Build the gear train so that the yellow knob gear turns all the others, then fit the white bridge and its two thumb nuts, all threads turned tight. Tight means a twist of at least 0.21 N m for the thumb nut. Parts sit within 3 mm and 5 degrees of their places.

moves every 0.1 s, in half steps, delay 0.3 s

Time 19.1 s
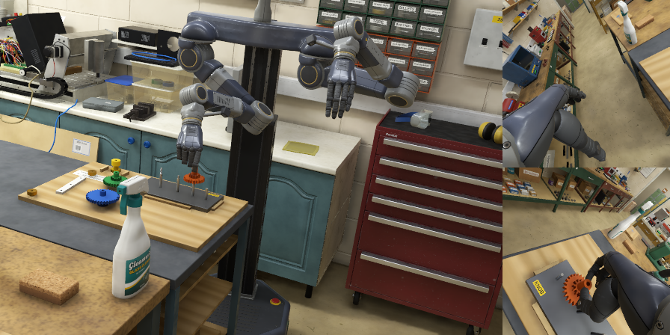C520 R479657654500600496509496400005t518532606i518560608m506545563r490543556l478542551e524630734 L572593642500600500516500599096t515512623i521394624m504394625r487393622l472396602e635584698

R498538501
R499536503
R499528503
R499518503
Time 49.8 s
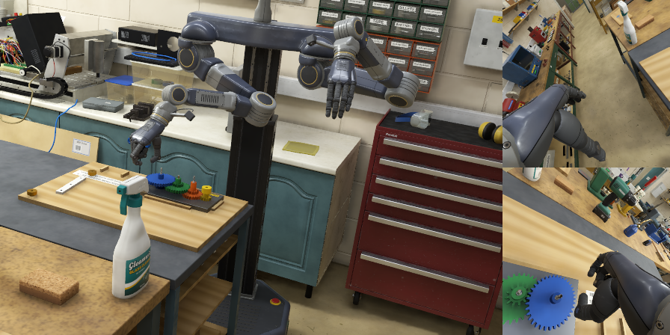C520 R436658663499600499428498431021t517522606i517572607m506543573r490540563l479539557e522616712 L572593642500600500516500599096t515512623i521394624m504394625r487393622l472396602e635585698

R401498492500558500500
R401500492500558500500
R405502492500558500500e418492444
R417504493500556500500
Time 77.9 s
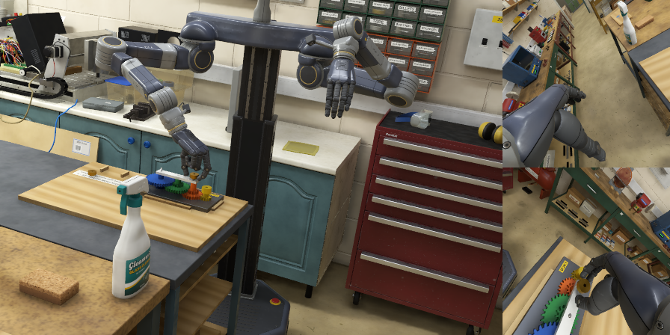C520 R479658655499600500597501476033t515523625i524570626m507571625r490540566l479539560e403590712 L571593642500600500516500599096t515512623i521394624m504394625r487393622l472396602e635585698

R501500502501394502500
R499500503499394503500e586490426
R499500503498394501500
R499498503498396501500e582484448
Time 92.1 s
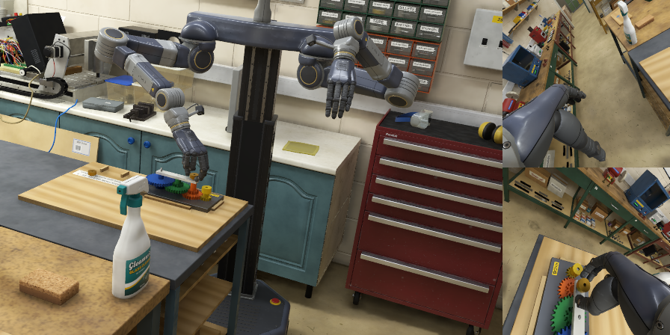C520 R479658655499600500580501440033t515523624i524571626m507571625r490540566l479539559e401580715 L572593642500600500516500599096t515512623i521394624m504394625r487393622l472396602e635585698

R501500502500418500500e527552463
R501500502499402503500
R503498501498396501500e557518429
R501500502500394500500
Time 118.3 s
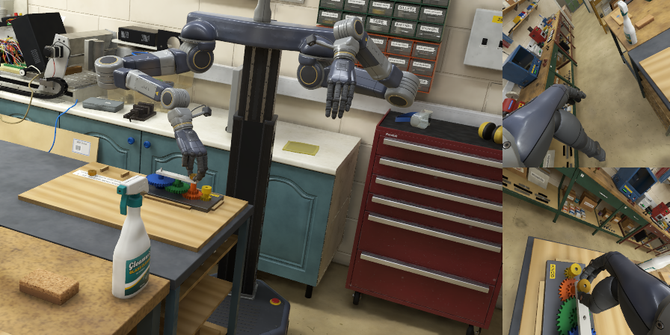C520 R480659655500600500548500412019t512530623i524564625m507565625r490542556l478542551e401609722 L572593642500600500516500599096t515512623i521394624m504394625r487393622l472396602e635584698

R501498502499574503500
R501498502501562502500t513532486i497482494m500486494e545508445
R501498502501544502500
R499498503501522502500
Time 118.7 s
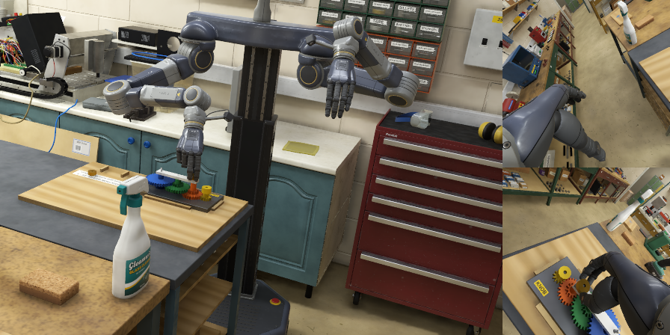C520 R479659655501600500487500401017t508531623i524564625m505562624r490543556l478542551e412622715 L572593642500600500516500599096t515512623i521394624m504394625r487393622l472396602e635584698

Rt517533486
hold
hold
hold
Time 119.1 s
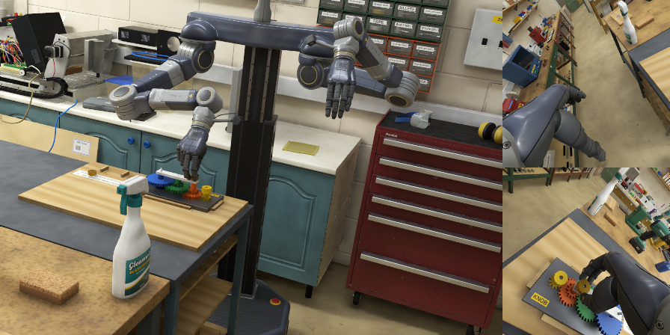C520 R480659655500600500467500405018t509530623i524563625m505563625r490543556l478542551e416623710 L572593642500600500516500599096t515512623i521394624m504394625r487393622l472396602e635584698

Rt515534485m500485493
hold
hold
R497500504500514500500
R497500504500524500500
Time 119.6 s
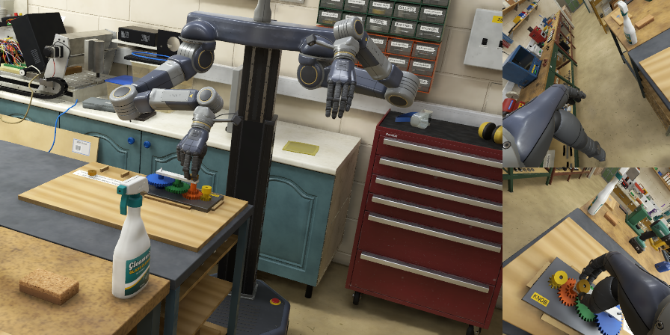C520 R480659655500600500468500405018t512530624i524563625m506563625r490543556l478542551e416622710 L572593642500600500516500599096t515512623i521394624m504394625r487393622l472396602e635584698

R499500503500528500500e523504478
R499500503500528500500
R497500504500518500500
Rt514534485i496482493
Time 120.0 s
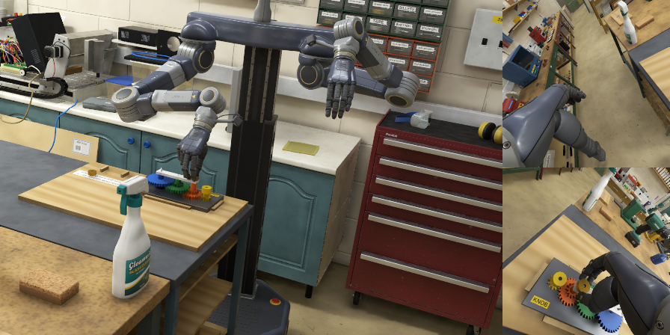C520 R480659655500600500455500411019t513530624i524563625m506564625r490543556l478542551e419623707 L572593642500600500516500599096t515512623i521394624m504394625r487393622l472396602e635584698

hold
Rt512534484i497480492m500489495
Rt509526490i498484495m500492497
R504500498500502500500t503509498i499495499m500497499
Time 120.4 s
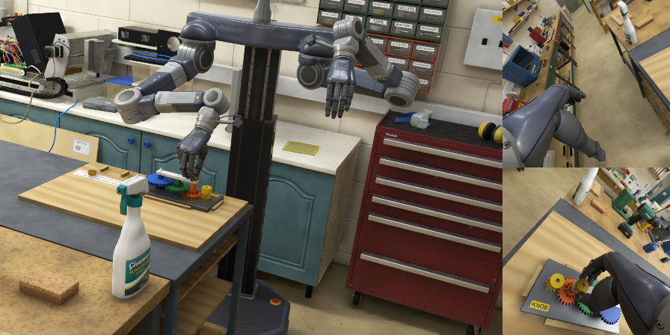C520 R479659655500600500448500414018t515530624i523565626m506560624r490543556l478542551e421624706 L571593642500600500516500599096t515512623i521394624m504394625r487393622l472396602e635584698

Rt500499500i499501500m500501500
Rt500498500i499502500m500502500
R503498501t501498500i500504500m500503500
R501484502500498500500t501497500i500504500m500504500
R495472504t502491500i500508500m500512501r500498503l501498502
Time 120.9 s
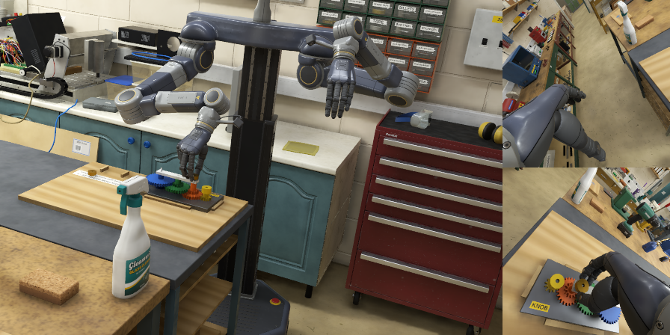C520 R479659655500600500447500415021t513528624i524566626m506562624r490543556l478542551e422624705 L572593642500600500516500599096t515512623i521394624m504394625r487393622l472396602e635584698

R475472512500494500500t501491500i500506500r500498506l500499503
R448482520500490500500t501495500m500506501r500500505l500499504e450488544
R423492528499486498500r500500503l500499503e429490578
R405498534499484498500t500501500m501500500r500500502l501498504e421490608
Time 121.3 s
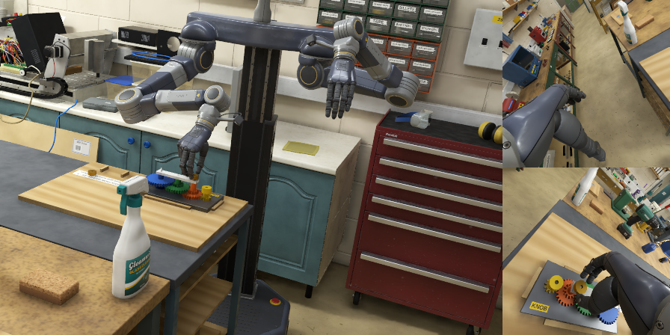C520 R478655655499600500449500414036t515521624i524573626m506571625r490541558l478541552e420623706 L572593642500600500516500599096t515512623i521394624m504394625r487393622l472396602e635584698

R397498536500482500500r500500502l501499504e426486628
R396498536500480500500r500500502l501499503e440480639
R396500536500482500500r500500502l500500502e456480645
R397498536500482500500e474476641
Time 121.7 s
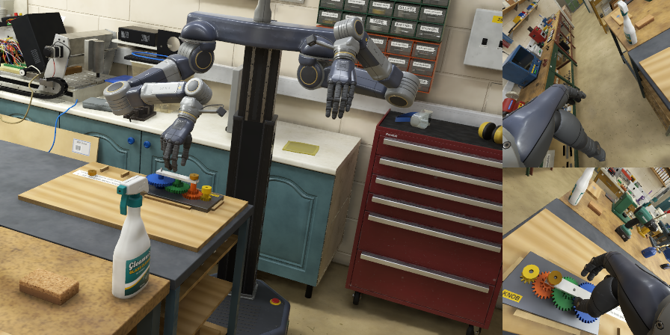C520 R461653662500600500458500409041t515519624i524575626m506574625r490541563l479539557e404620729 L572593642500600500516500599096t515512623i521394624m504394625r487393622l472396602e635584698

R397498536500482500500r500499501e488470634
R396500536500482500500r500499501e499466624
R396498536500482500500
R396498536501482502500
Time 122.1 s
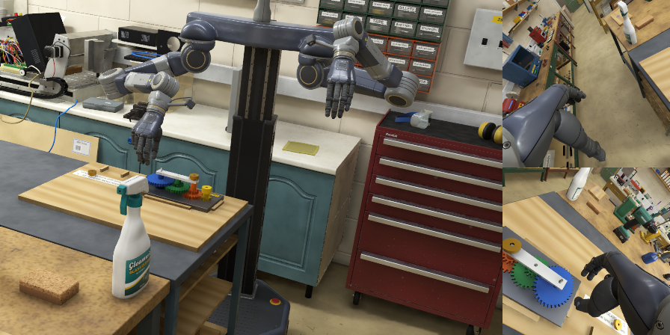C520 R435653670500600500474500403041t515519624i524575626m507574625r490541565l479539560e397614760 L572593642500600500516500599096t515512623i521394624m504394625r487393622l472396602e635584698

R397498536501480502500
R401502534500480500500
R413516531498482501500e515490537
R429534527498486501500
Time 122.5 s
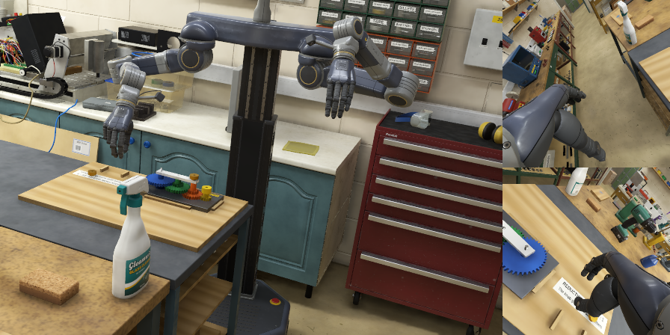C520 R415653678500600501486501401041t515519624i524575626m507574625r490540566l479539560e400607781 L571593642500600500516500599096t515512623i521394624m504394625r487393622l472396602e635585698

R456556519500492500500
R480568509
R493556503
R499538503
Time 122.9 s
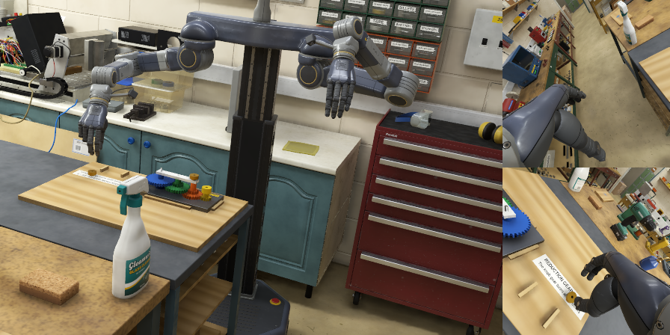C520 R397659684500600500498500400041t515519624i524575626m507574625r490540566l479539560e404609787 L571593642500600500516500599096t515512623i521394624m504394625r487393622l472396602e635584698

R503520501e499502498
Re496496497
R501498502
hold
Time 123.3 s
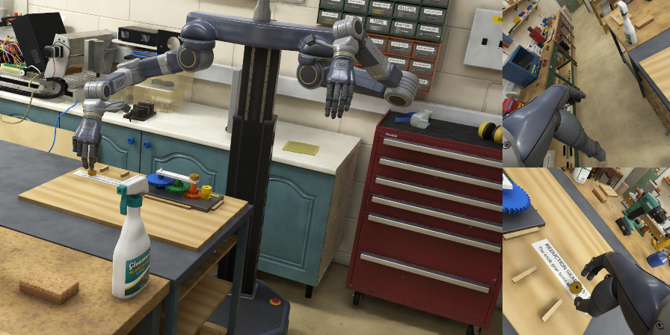C520 R395670684500600500498500400041t515519624i524575626m507574625r490540566l479539560e405613787 L571593642500600500516500599096t515512623i521394624m504394625r487393622l472396602e635584698

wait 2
R503498501
R505498502
hold
R501498502
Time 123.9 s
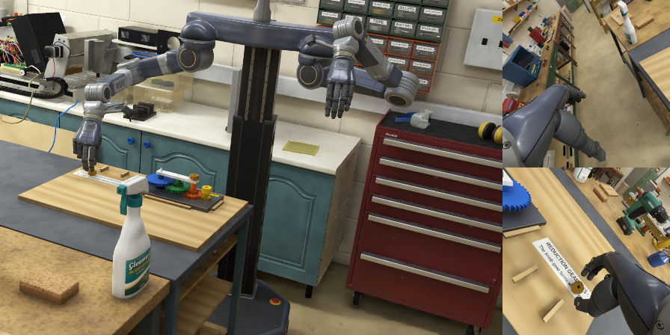C520 R395670684500600500498500400041t515519624i524575626m507574625r490540566l479539560e405613787 L571593642500600500516500599096t515512623i521394624m504394625r487393622l472396602e635584698

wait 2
R500510500500498500500
R500522500
R503526501
R501522502
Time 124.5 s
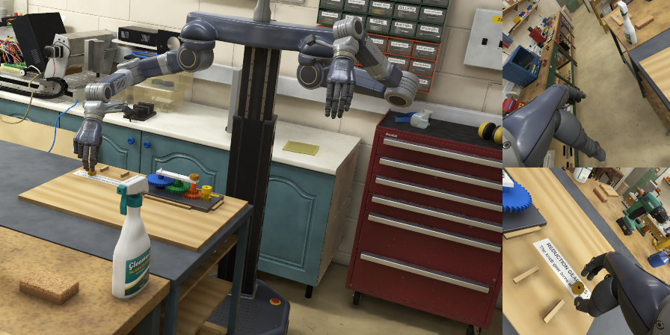C520 R395670684500600500499500400041t515519624i524575626m507574625r490540566l479539560e405614786 L571593642500600500516500599096t515512623i521394624m504394625r487393622l472396602e635584698

R501512502
hold
hold
Rt500504500i500494500m500496500
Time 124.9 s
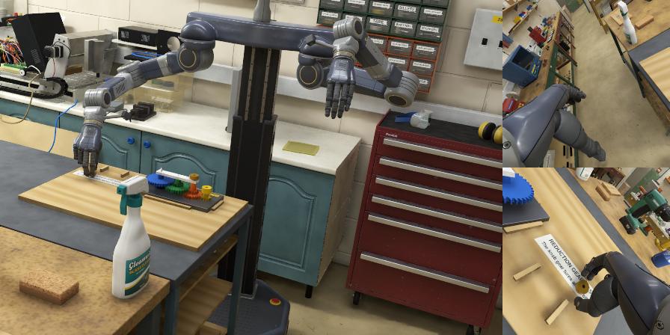C520 R396675684500600500499500400041t515519624i524575626m507574625r490540566l479539560e406616786 L571593642500600500516500599096t515512623i521394624m504394625r487393622l472396602e635584698

Rt500505500m500495500
Rt500505500i500493500m500495500
Rt500504500i500493500m500495500
Rt500504500i500493500m500495500
Rt500504500i500493500m500495500
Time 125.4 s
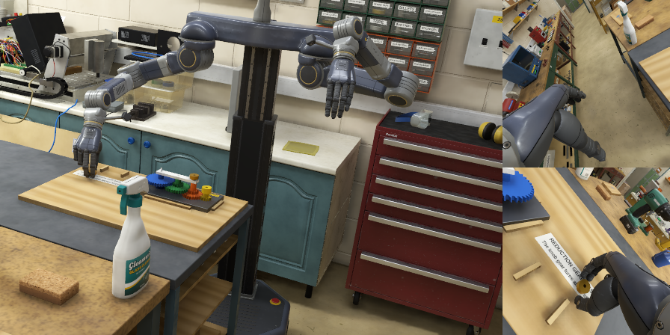C520 R396676684500600500499500400032t515523624i524569626m507570625r490540566l479539560e406616786 L571593642500600500516500599096t515512623i521394624m504394625r487393622l472396602e635584698

Rt500501500i500497499m500495500
Rt500499500m500495500
Rt500503499i499496499m500499499
Rt500509498i499495499m500499499r500500499l500500499
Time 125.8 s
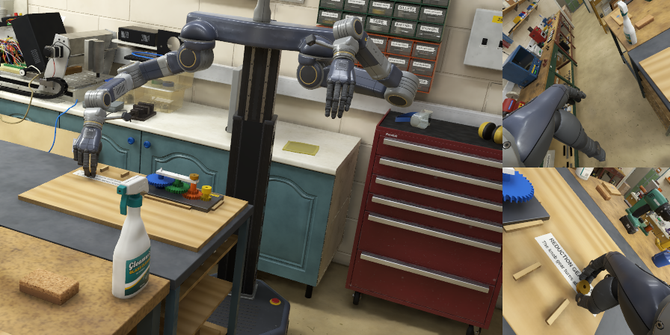C520 R396675684500600500499500400023t515525625i524562626m507564626r490540566l479539560e406616786 L571593642500600500516500599096t515512623i521394624m504394625r487393622l472396602e635584698

Rt501513497i499493499m499497498r500500497l501500497
Rt501514497i499493498m499495498
R501496502i499492498r500500497l501501497
R501484502500496500500r500500497
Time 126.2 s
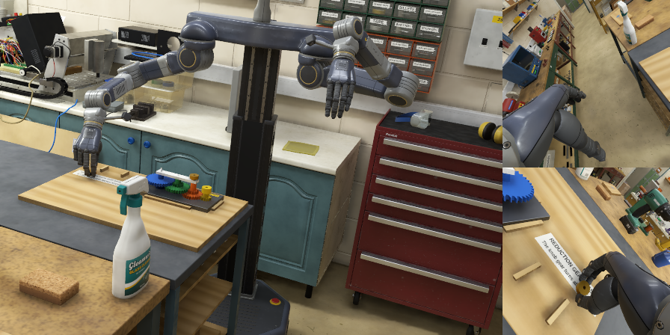C520 R396676684500600500499500400021t515526624i524561626m506563625r490540564l479539558e406616786 L571593642500600500516500599096t515512623i521394624m504394625r487393622l472396602e635584698

R501468502500490500500r500500497l500500498
R501444502501484502500r500500497l500500498
R503424501500478500500e480460494
R516418497500468500500r500501497l500501498e478460486
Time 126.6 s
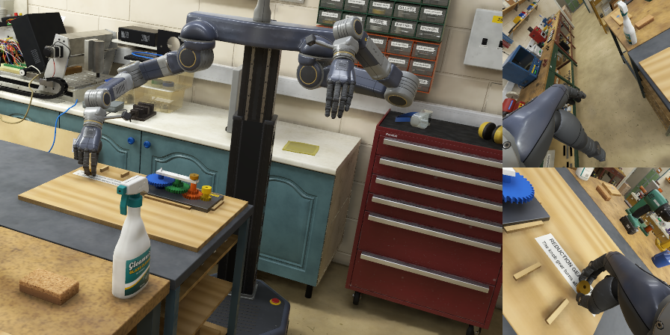C520 R396673684500600500502500400020t515527624i524561626m506563625r490540561l479540556e405614786 L571593642500600500516500599096t515512623i521394624m504394625r487393622l472396602e635584698

R530424493500458500500e478466477
R537448489500440500500e477482460
R542474487500422500500t502512497r499501499l500501498e474494441
R552488484500414500500e474498426
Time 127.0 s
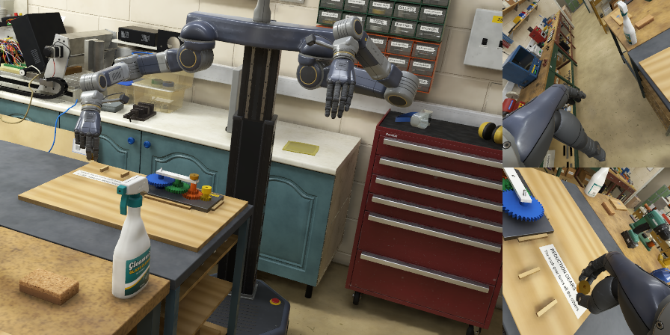C520 R398657683499600500522500403020t514527624i524561626m506563625r491541558l479540553e401606783 L571593642500600500516500599096t515512623i521394624m504394625r487393622l472396602e635584698

R560496482500412500500e477498414
R565500482502412499500r500502499e480496407
R565500482502412499500e486492400
R565498482500412500500e492490395
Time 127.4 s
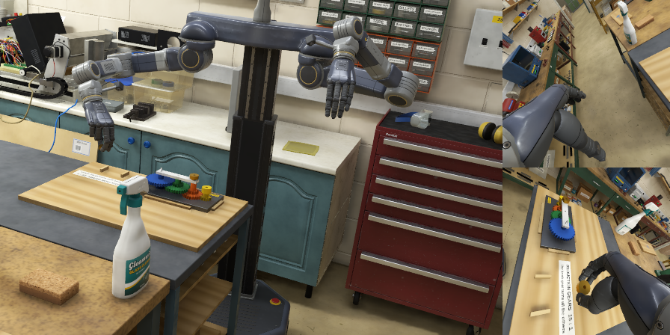C520 R408652680499600500573501432020t515527624i524561626m506563625r490542557l478541551e395605768 L571593642500600500516500599096t515512623i521394624m504394625r487393622l472396602e635584698

R565498482500414500500e500488394
R564500481500414500500e509486389
R564500481500412500500e519484387
R567500482500412500500e529484389
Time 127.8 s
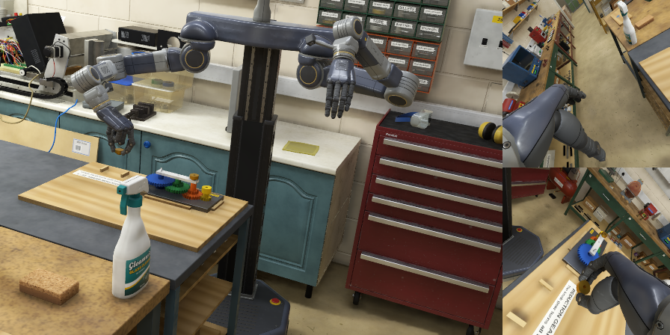C520 R422652675499600500600501493020t515527624i524561626m506563625r490543556l478542551e393603746 L571593642500600500516500599096t515512623i521394624m504394625r487393622l472396602e635585698

R567498482500414500500e536468390
R565498482500414500500e543440391
R563498483500414500500e553430397
R559498485500418500500e562438406
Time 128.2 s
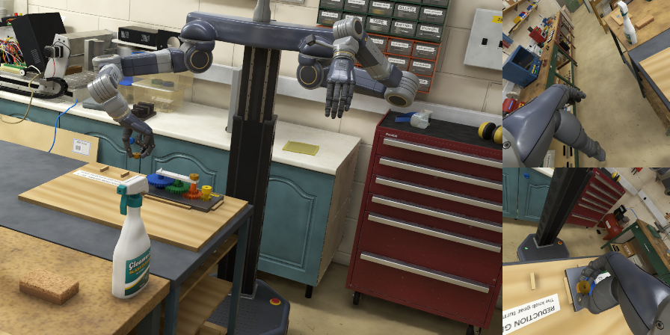C520 R437652670500600500582500557020t515527624i524561626m506563625r490543556l478542551e399598721 L571593642500600500516500599096t515512623i521394624m504394625r487393622l472396602e635584698

R551500487500428500500e563450423
R531508492500456500500e544478453
R514514498499484498500
hold
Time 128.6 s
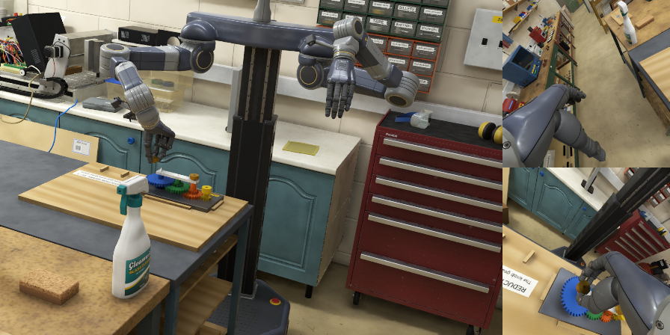C520 R450652666499600500531500595020t515527624i524561626m506563625r490543556l478542551e411584701 L572593642500600500516500599096t515512623i521394624m504394625r487393622l472396602e635585698

R497504504
hold
hold
R500498504503500507500
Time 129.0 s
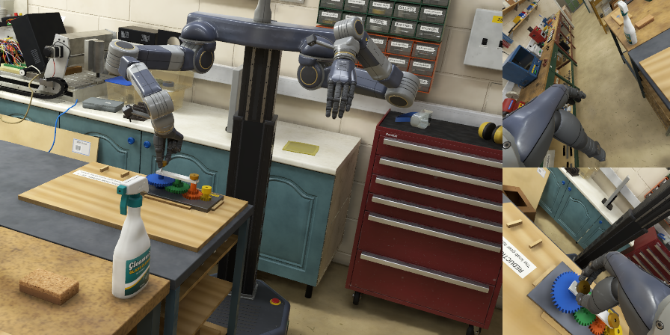C520 R453654665500600500518500598020t515527624i524561626m506563625r490543556l478542551e413585699 L572593642500600500516500599096t515512623i521394624m504394625r487393622l472396602e635585698

R501500506506500513500i498491497
R500500504504500509500
hold
R499498503
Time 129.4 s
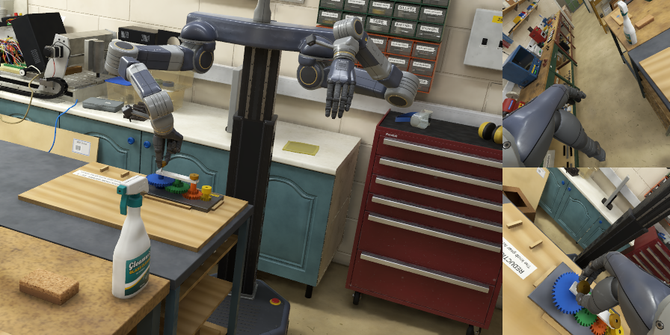C520 R453655665495600502518499598020t515527624i524561626m506563625r490543556l478542551e415585697 L572593642500600500516500599096t515512623i521394624m504394625r487393622l472396602e635585698

hold
hold
hold
R499500503
hold
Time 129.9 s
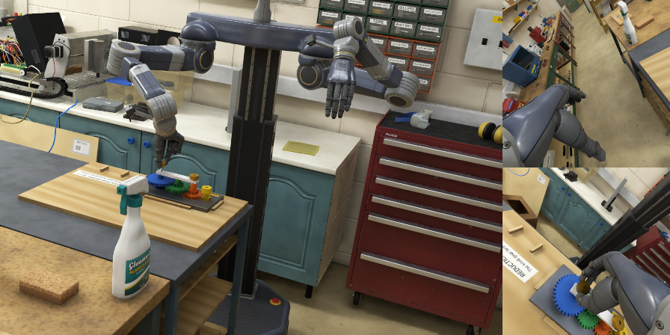C520 R453655665494600503518498598020t515527624i524561626m506563625r490543556l478542551e415585697 L572593642500600500516500599096t515512623i521394624m504394625r487393622l472396602e635585698

R498500505
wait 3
R501502502
R502506499
R500508500
R499508503
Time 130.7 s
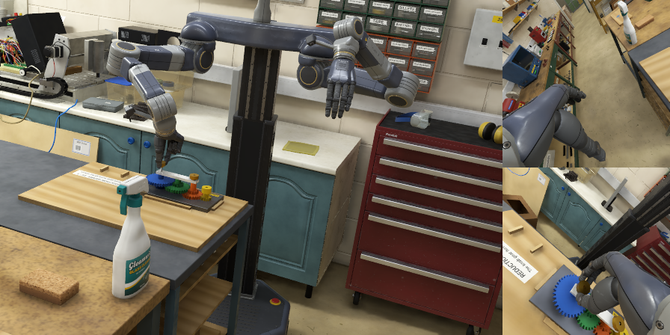C520 R453655666494600503518498598020t515527624i524561626m506563625r490543556l478542551e415585697 L572593642500600500516500599096t515512623i521394624m504394625r487393622l472396602e635585698

R499508503
R499508503
hold
hold
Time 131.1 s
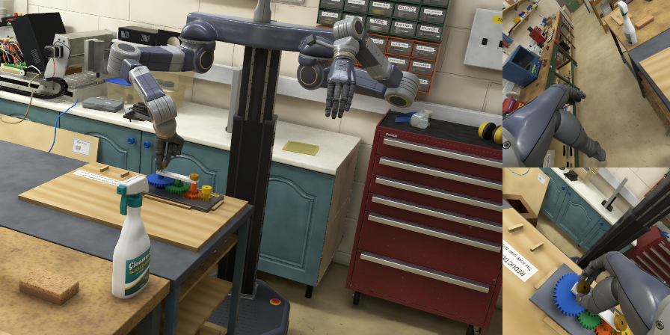C520 R453657666494600503518498598020t515527624i524561626m506563625r490543556l478542551e415586697 L572593642500600500516500599096t515512623i521394624m504394625r487393622l472396602e635585698

hold
Rt502515496i498490496
Rm500495498e500520500
Re496532506
R499500503499504498500m500494498e496532506
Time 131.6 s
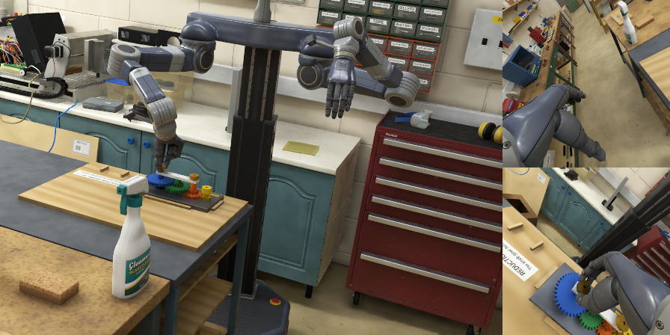C520 R453658666494600503518498598020t515527624i524561626m506563625r490543556l478542551e415587697 L572593642500600500516500599096t515512623i521394624m504394625r487393622l472396602e635585698

R498500501497510495500i498490497
R500498500497516493500
R500498500495518494500
R499498498496532495500
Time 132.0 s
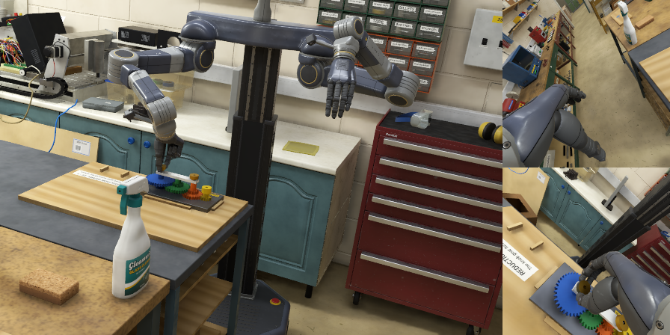C520 R453658665496600503522498598020t514527624i524561626m506563625r490543556l478542551e414593699 L572593642500600500516500599096t515512623i521394624m504394625r487393622l472396602e635584698

R500498500496566497500e467512538
R500500500497594499500
R498498501499604498500e449518575
R497498499499606498500
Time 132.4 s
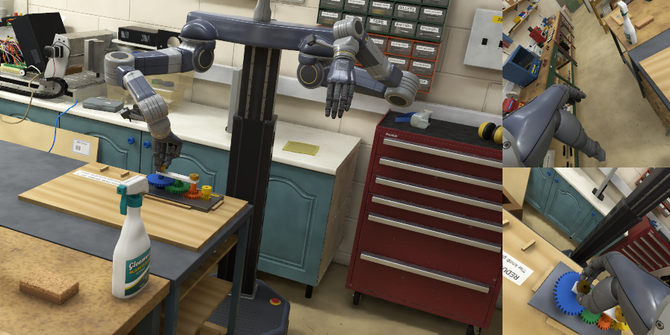C520 R453658665499600501542500591020t515528624i524562626m506563625r490543556l478542551e408595705 L572593642500600500516500599096t515512623i521394624m504394625r487393622l472396602e635584698

R498500501498608501500e453508593
R498500501498608501500
R496500502500606500500e468496595
R496500502500602500500
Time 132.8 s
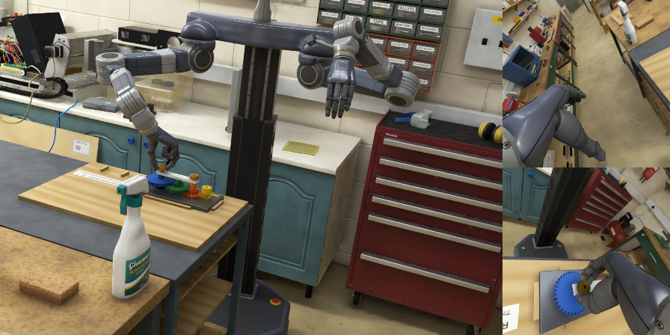C520 R453658665500600501594500535020t515528624i524562626m506563626r490543556l478542551e398598724 L572593642500600500516500599096t515512623i521394624m504394625r487393622l472396602e635585698

R496500502498594501500e482470569
R496500502498586501500
R496500502498576501500
R495500503498564501500e496430506
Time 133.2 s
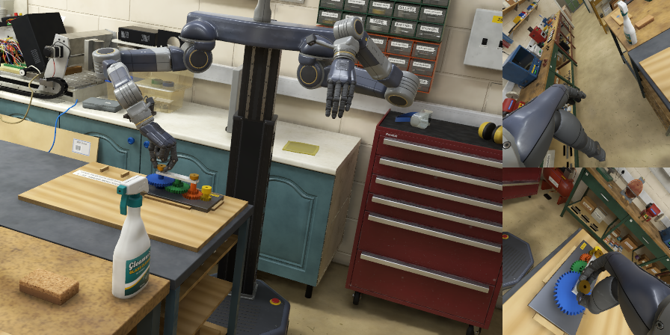C520 R454658665500600501591501459020t514528624i524562626m506563626r490543556l478542551e392595742 L572593642500600500516500599096t515512623i521394624m504394625r487393622l472396602e635584698

R495500504500558500500
R498500505500558500500
R498500505501564502500
R498500505501568502500
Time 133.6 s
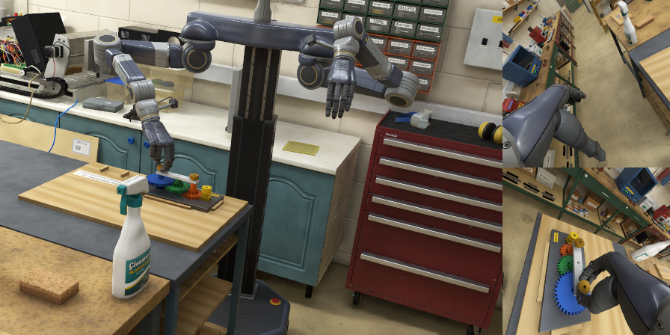C520 R454658665500600500557500418020t515528624i524562626m506563626r490543556l478542551e392583744 L572593642500600500516500599096t515512623i521394624m504394625r487393622l472396602e635584698

R498500505500574500500
R498500505500586500500t503513497i498488496m500492497
R500500504501600502500e533574411
R500500504501606502500
